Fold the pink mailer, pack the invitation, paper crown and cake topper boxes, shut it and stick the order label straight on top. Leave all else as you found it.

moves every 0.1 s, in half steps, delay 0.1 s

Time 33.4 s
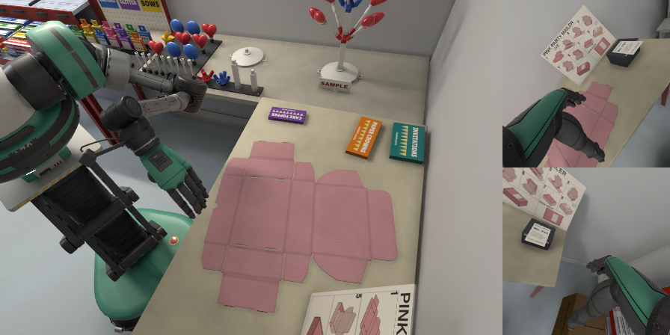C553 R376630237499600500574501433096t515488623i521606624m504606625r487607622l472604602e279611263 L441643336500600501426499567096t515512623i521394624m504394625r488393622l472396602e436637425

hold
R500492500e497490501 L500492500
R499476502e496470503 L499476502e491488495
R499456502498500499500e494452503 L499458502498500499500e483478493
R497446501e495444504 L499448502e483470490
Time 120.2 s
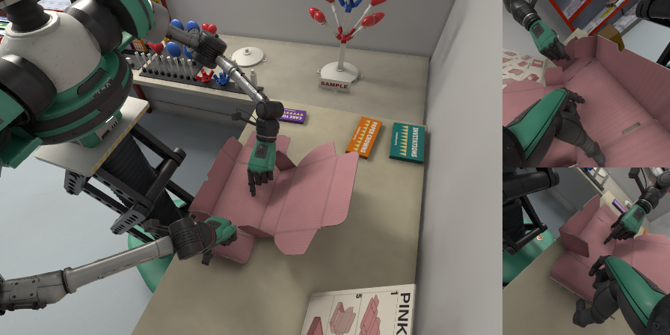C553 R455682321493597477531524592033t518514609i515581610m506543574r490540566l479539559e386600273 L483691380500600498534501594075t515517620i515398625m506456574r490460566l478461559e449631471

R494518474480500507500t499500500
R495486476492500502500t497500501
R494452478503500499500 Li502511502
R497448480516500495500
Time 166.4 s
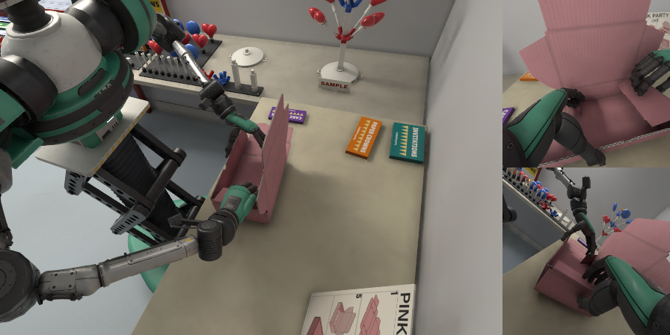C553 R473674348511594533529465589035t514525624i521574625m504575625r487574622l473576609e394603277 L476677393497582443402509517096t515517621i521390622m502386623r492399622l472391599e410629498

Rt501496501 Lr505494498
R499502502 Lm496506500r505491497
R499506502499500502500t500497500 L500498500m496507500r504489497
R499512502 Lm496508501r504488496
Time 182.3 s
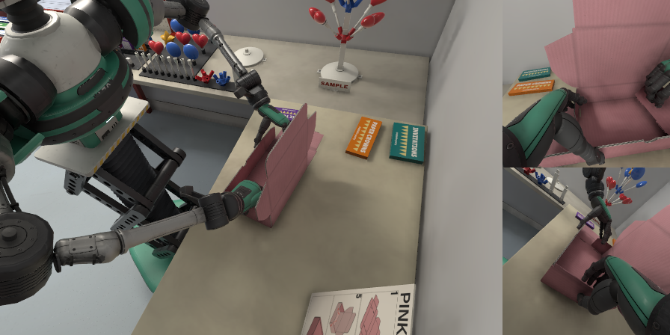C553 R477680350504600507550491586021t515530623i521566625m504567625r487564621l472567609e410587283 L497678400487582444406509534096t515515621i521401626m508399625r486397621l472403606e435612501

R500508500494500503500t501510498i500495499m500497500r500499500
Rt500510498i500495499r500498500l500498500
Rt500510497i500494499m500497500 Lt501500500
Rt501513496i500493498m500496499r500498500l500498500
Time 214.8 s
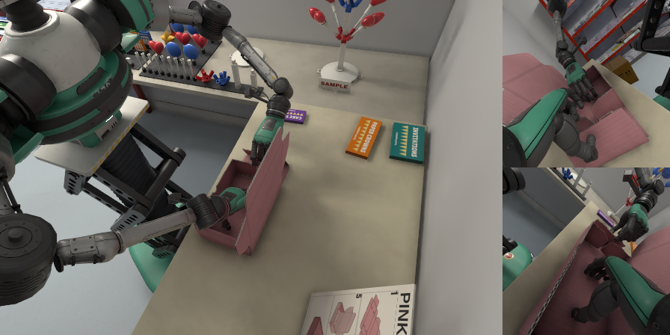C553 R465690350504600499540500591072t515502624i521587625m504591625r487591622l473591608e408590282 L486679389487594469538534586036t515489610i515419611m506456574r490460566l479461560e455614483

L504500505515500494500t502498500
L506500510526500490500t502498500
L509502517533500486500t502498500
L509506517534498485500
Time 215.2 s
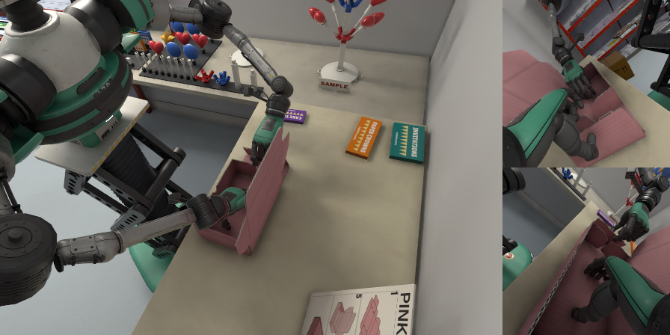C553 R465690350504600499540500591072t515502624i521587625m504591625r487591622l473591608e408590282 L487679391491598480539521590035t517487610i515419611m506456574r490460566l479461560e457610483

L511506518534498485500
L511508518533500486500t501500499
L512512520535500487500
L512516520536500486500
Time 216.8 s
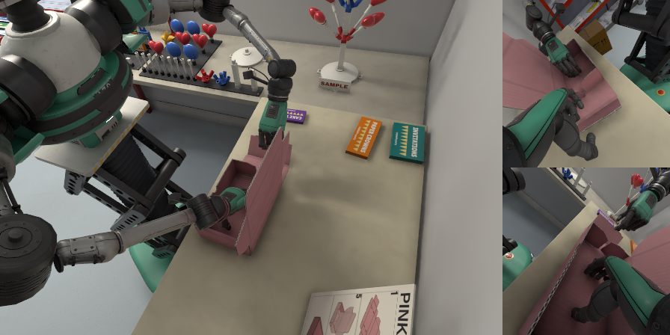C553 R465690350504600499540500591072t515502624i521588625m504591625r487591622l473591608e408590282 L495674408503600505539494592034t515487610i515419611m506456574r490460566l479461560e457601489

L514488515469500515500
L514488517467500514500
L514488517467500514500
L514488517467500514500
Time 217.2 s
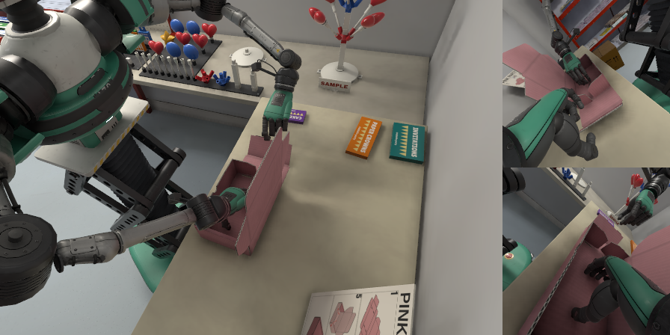C553 R465690350504600499540500591072t515502624i521588625m504591625r487591622l473591608e408590282 L497671411493598482539519590034t515487610i515419611m506456574r490460566l479461560e454603492

L514490515468500516500
L513492514472500514500
L508496507483500509500
hold
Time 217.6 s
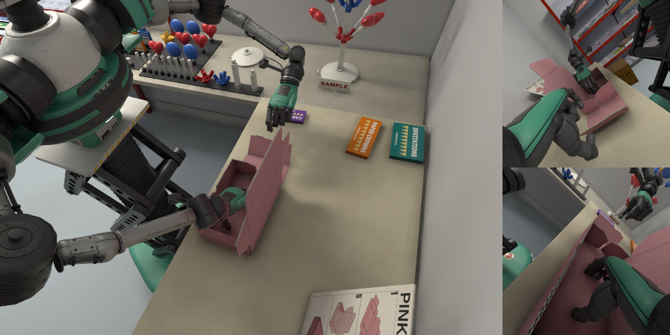C553 R465690350504600499540500591072t515502624i521587625m504591625r487591622l473591608e408590282 L498669413484591462536541584034t515487610i515419611m506456574r490460566l479461560e453605491

hold
hold
L503500499t500501501i500499502m500500501
Lt502505508i501492510m499499515r500501505l500500502
Lt503514513i502483514m498481539r499495532l501503517
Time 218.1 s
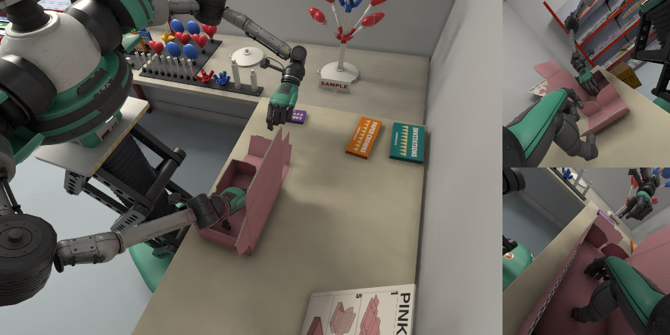C553 R465690350504600499540500591072t515502624i521587625m504591625r487591622l473591608e408590282 L498669413483591461536542584037t516489612i515417615m506457578r490460567l479461560e453605491

Lt499521512i504482511m498457547r496465553l498485542
Lt499518506i505487504m499447534r496442547l494450544
Lt498511500m500460512r498444523l493437525
Li502496499m500477501r501469504l494453502
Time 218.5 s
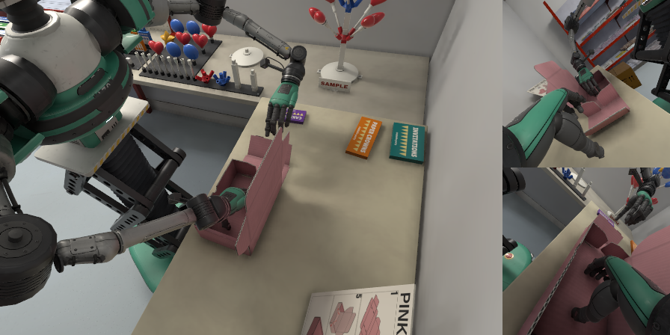C553 R465690350504600499540500591072t515502624i521587625m504591625r487591622l473591608e408590282 L498669413483591462536542584094t516510624i520397625m504406626r486410623l474419610e453605491

Lt499502499m500488499r501486499l499478494
Lr501491499l500491496
hold
hold
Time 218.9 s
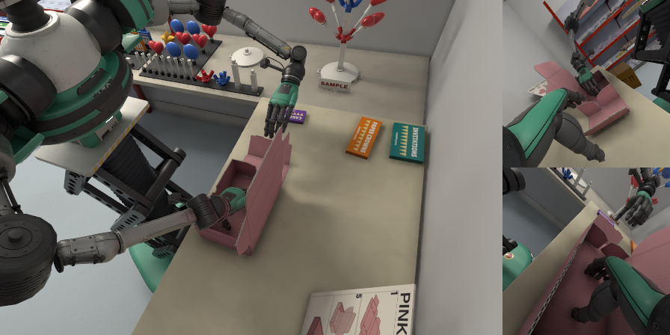C553 R465690350504600499540500591072t515502624i521587625m504591625r487591622l473591608e408590282 L498669413483591462536542584096t515512623i521394624m504394625r488394622l472397603e453605491

Lm500499500
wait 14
L500508496t500491502i500503501m500503500r500503500l500501501
L499516493497500501500t500486502i500508501m500508500r500509500l500506503
L498520492t500483501i500511501m500512500r500511500l500508504
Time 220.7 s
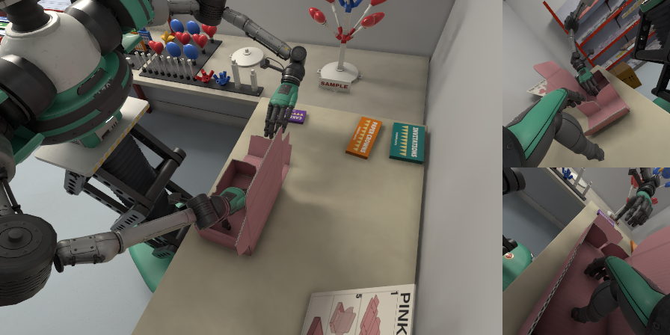C553 R465690350504600499540500591072t515502624i521587625m504591625r487591622l473591608e408590282 L498670413483591461536542583093t515505624i521398625m504397625r488397622l472398603e453606491

L498518492t500488500i500513500m500512500r500511500l500509504
L498518492t500490500i500511500m500512500r500511500l500509503
L498518492499498502500t500488500i500512500m500512500r500511500l500511502
L499520490t500492500i500512500m500512500r500511500l499511500
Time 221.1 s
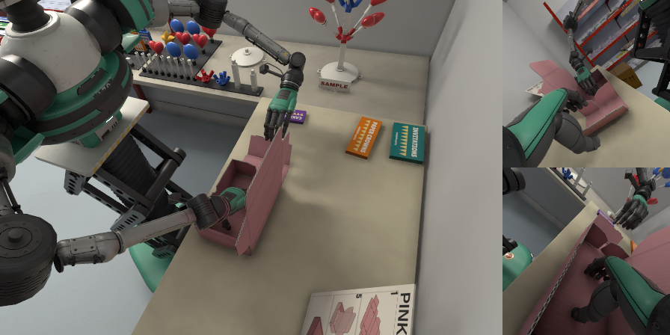C553 R465690350504600499540500591072t515502624i521587625m504591625r487591622l473591608e408590282 L497673411483590460535543583061t515489625i521413625m504413625r488412622l473415610e453608490

L499520490t500495500i500511500m500512500r500512500l499506499
L499520490t500497500i500505500m500505500r500505500
L498518492i501504500m500505500r500505500l500498499
L499518490t500497500r500503500l500501500
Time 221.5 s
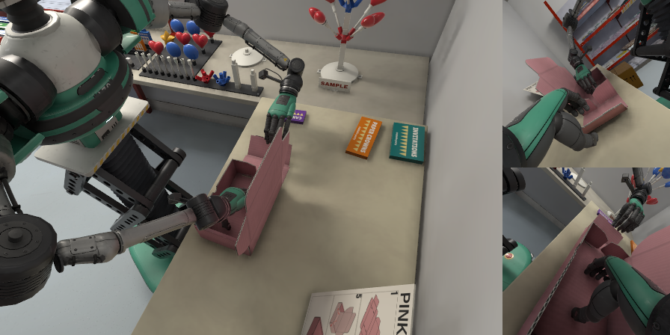C553 R465690350504600499540500591072t515502624i521587625m504591625r487591622l473591608e408590282 L496677410483590460535544583046t515483625i521423625m504423625r488421622l472421609e454610488

L500518491t500495499i500504499
L500518491t500499500i500501500
L500518491
L499520490
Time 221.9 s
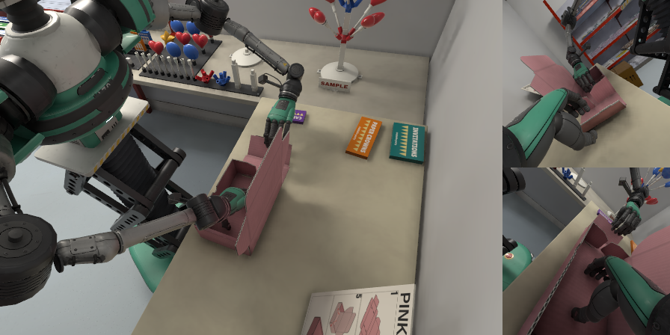C553 R465690350504600499540500591072t515502624i521587625m504591625r487591622l473591608e408590282 L495681408483590460535544583041t515481624i521426625m504425625r488424622l472422610e454612487

L499518493i500499500
L500512496
hold
hold
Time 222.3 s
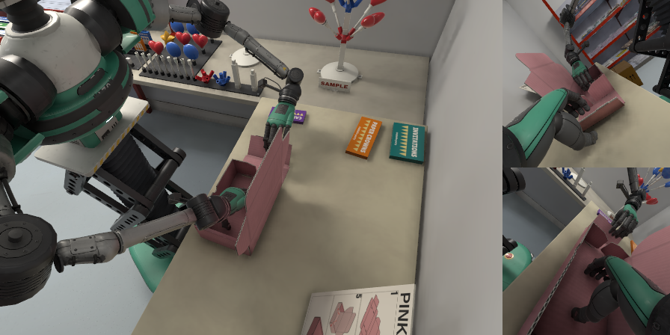C553 R465690350504600499540500591072t515502624i521587625m504591625r487591622l473591608e408590282 L495683407483590460535544583042t515482625i521425625m504425625r488424622l472423610e454613486

hold
Lt500495500i500505500m500505500r500505500l500503500
hold
Lt500495500i500505500m500505500r500506500l500504500
Lt500495500i500505500m500505500r500506500l500504500
Lt500495500i500505500m500505500r500506500l500504500
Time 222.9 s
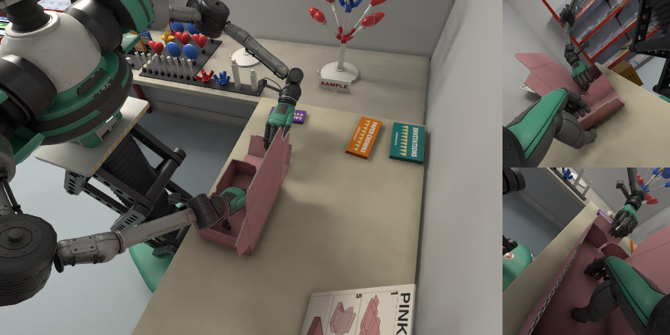C553 R465690350504600499540500591072t515502624i521587625m504591625r487591622l473591608e408590282 L495683407483590460535544583032t515477625i521430625m504430625r488430622l472426610e454613486

Lt500495500i500505500m500505500r500506500l500504500
Lt500495500i500505500m500505500r500506500l500505500
Lt500495500i500505500m500505500r500506500l500505500
Lt500495500i500505500m500505500r500506500l500506500
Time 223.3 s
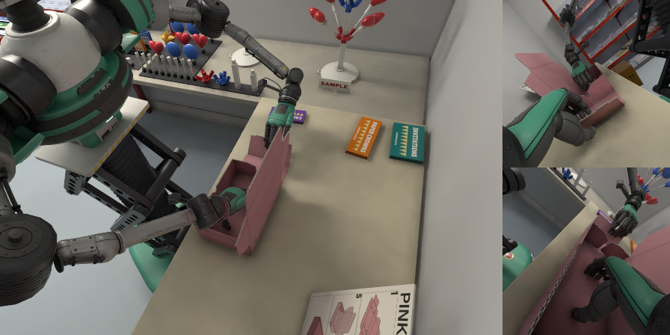C553 R465690350504600499540500591072t515502624i521587625m504591625r487591622l473591608e408590282 L495683407483590460535544583019t515471625i521436625m504437625r488438622l472432610e454613486

Lt500495500i500505500m500505500r500506500l500506500
Lt500495500i500505500m500505500r500506500l500506500
Lt500495500i500505500m500505500r500506500l501506500
Lt500495500i500505500m500505500r500505499l501506500
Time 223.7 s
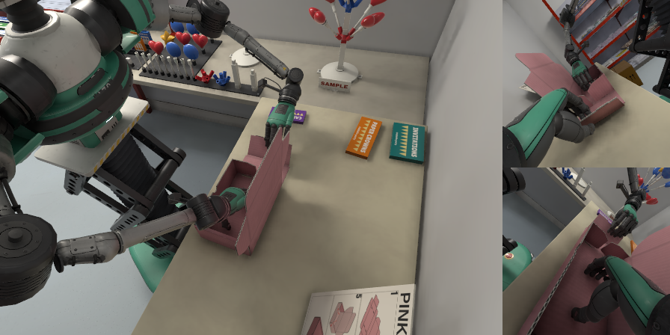C553 R465690350504600499540500591072t515502624i521587625m504591625r487591622l473591608e408590282 L495683407483590460535544583007t515465625i521442626m504443626r488445622l472439610e454613486

Lt500495500i500506500m500505500l500506500
Lt500498500i500503500m500501500r500501499l500506500
Lt501491497i499504498m500501499r500501499l500505499
Lt502482493i499506496m500503497r500502499
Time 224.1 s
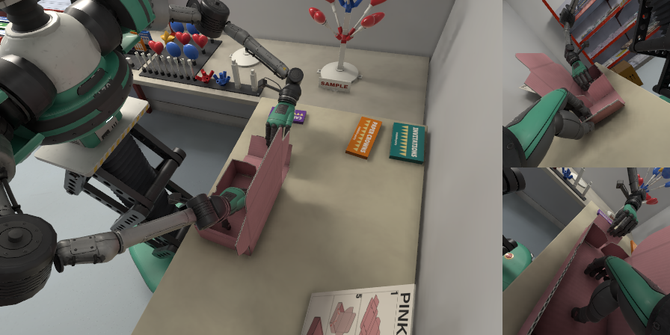C553 R465690350504600499540500591072t515502624i521587625m504591625r487591622l473591608e408590282 L495683407483590460535544583001t515463625i521447626m504447626r488448622l472447610e454613486

Lt502478490i499509495m500505497
Lt502480491
L504502497500500500500t502480492i499511496m501507497r501503499l500501500
hold
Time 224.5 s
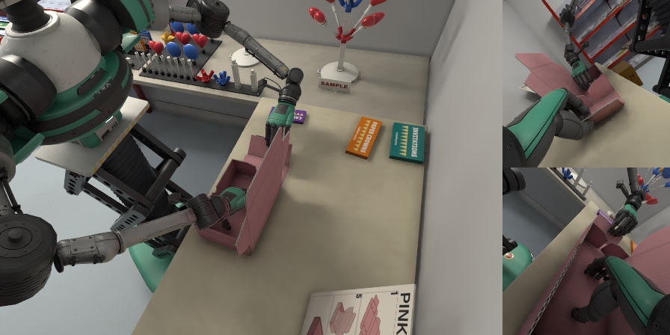C553 R465690350504600499540500591072t515502624i521587625m504591625r487591622l473591608e408590282 L495683407483590460535544583000t515460624i521447625m504446625r487447622l472449609e454613486

hold
Li500510496
L502498497503500499500
L496478486512500495500
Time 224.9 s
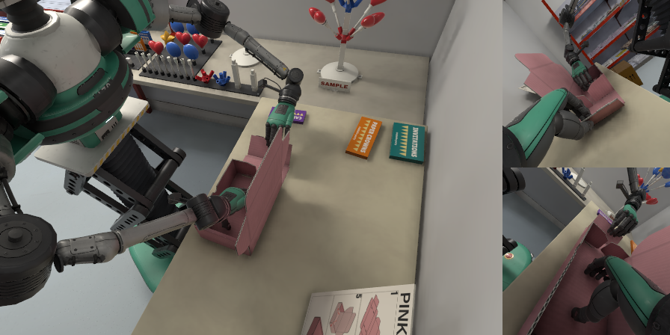C553 R465690350504600499540500591072t515502624i521587625m504591625r487591622l473591608e408590282 L495683407483590460535543583000t515460624i521447625m505447625r488448621l472449609e454613486

L491458475525500491500
L486446464533500486500
L482448458536498486500
L481452452536498486500
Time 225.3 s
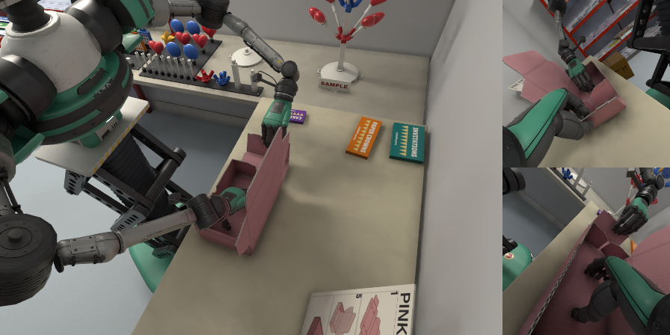C553 R465690350504600499540500591072t515502624i521587625m504591625r487591622l473591608e408590282 L493674402492597479538523590000t515461624i521448625m505447625r488447622l472448609e456605489

L478458449535498487500i499509496m500505497l502502499
L477464443535500487500
L476472441535498487500
L475478438536498486500
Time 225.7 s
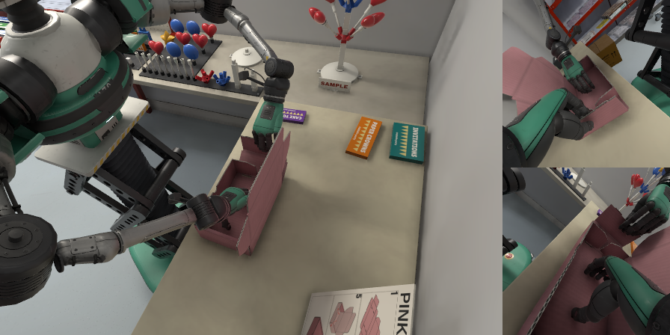C553 R465690350504600499540500591072t515502624i521587625m504591625r487591622l473591608e408590282 L489666392502600503539496592000t515461624i520448625m505448625r488447622l472447610e462601483

L474486437536498486500i500508497m500504499
L473494434535498487500e544490417
L471502433535498487500
L473510434532498488500
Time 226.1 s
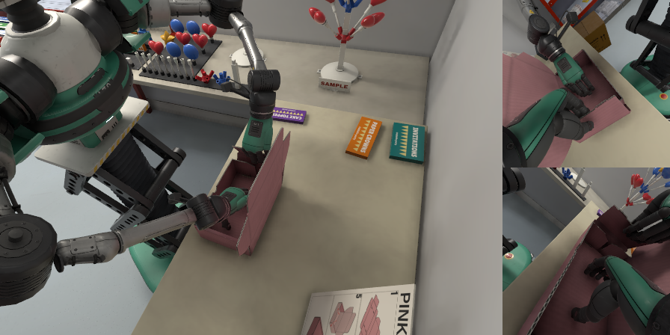C553 R465690350504600499540500591072t515502624i521587625m504591625r487591622l473591608e408590282 L484664380512595528537470588000t515461624i521448625m504448625r488447622l472445610e471599467

L474516440526498490500
L483516461515498494500
L494510485
L509502517491498504500
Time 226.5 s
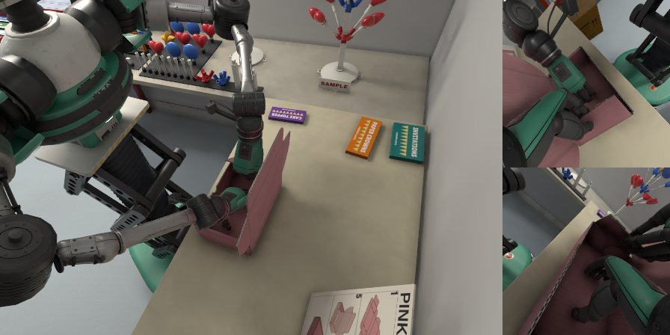C553 R465690350504600499540500592072t515502624i521588625m504591625r487591622l473591608e408590282 L481665373517590540535457583000t515462625i521448625m504448625r488447622l472444610e474599454

L517496539483498506500
L523498552475498511500i499507497m500503498l503507497
L524500555472500514500
L524504555468500516500
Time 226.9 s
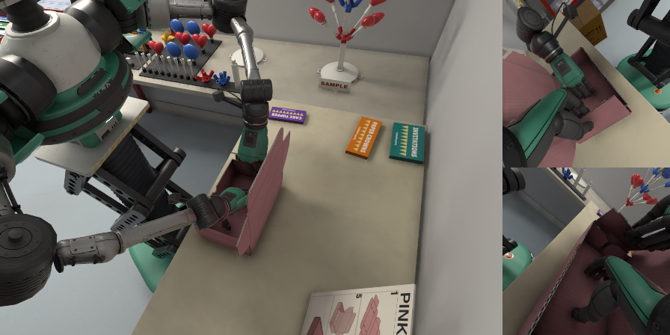C553 R465690350504600499540500591072t515502624i521588625m504591625r487591622l473591608e408590282 L484664381512596527538471588000t515461624i520448625m504448625r488447622l473446610e470599468

L524508555466498515500l502505498
L523514552467498514500i500507497l502504498
L523518549470498513500
L516514532481498510500
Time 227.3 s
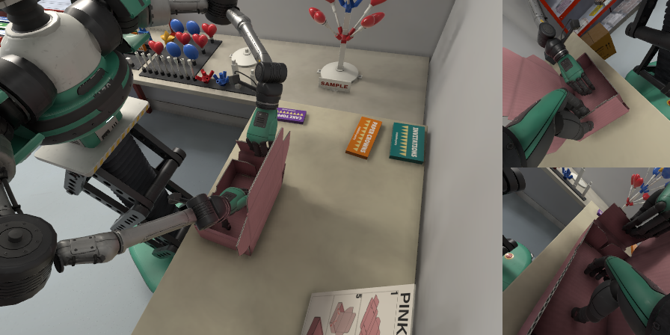C553 R465690350504600499540500591072t515502624i521587625m504591625r487591622l473591608e408590282 L488665390503600506539494592000t515461624i521448625m504448625r488447622l472447609e463600482

hold
hold
hold
Lt502489497i500503499m500502499r500502499l501501500
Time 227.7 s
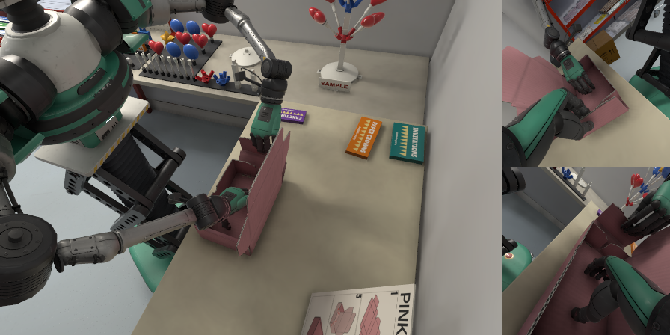C553 R465690350504600499540500591072t515502624i521587625m504591625r487591622l473591608e408590282 L489666392501600502539497592000t515461624i521448625m504448625r488447622l473447609e462601483

L502504501t500499500i500500501m500500501r500500501l500501500
Lt500501500i500499500m500499500r500499500l500499500
Lt500501500i500498500m500498500r500498500l500498500
Lt500501499i500497499m500497499r500497499
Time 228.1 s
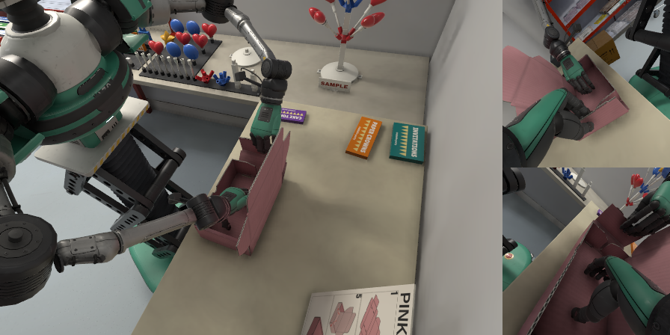C553 R465690350504600499540500591072t515502624i521587625m504591625r487591622l473591608e408590282 L489666392501600502539498592002t514463625i521447625m504446625r488446622l472445609e462601484

Lt500502500i500497500m500497500r500497500l500497500
Lt501508499i500491500m500491500r500492500l500492500
Lt501513500i500486500m500487500r500486500l501489500
Lt501516500i500482500m500484500r500482500l500485500
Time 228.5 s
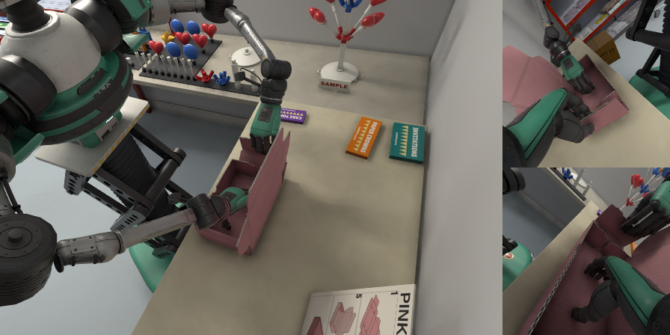C553 R465690350504600499540500591072t515502624i521587625m504591625r487591622l473591608e408590282 L489666392501600502539498592018t515470624i521438625m504438625r488438622l472438609e461601484

Lt500514500i500484500m500485500r500487500l498483500
Lt500509500m500489500r500490500l500487500
Ll500492500
Lm500498500l501497500
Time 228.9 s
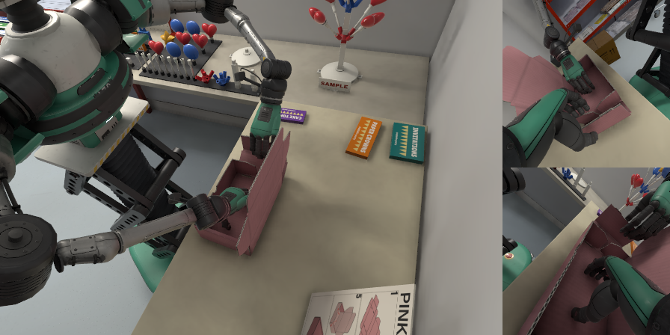C553 R465690350504600499540500591072t515502624i521587625m504591625r487591622l473591608e408590282 L489666392501600502539498592047t515484624i521422625m504422625r488422622l472420609e461601484

hold
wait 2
L502496497503500499500
L501486494506500497500
L499474493
